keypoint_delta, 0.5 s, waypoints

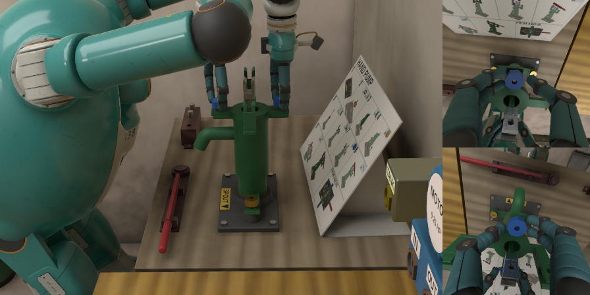R -26 503 1264, 1 100 1, -19 -1 98, 35, tips 0 -26 145, 12 25 147, -12 25 147. L 106 504 1257, 1 100 1, 2 1 -100, 34, tips 0 26 145, 12 -25 146, -12 -26 146. Base. Camera 757, -2 44 90, 100 4 0

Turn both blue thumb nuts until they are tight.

R501500500512500532489500469t500505499i500494499m500494499 L501500500526500517475501481t500494499i500504500m500504500 B500500500
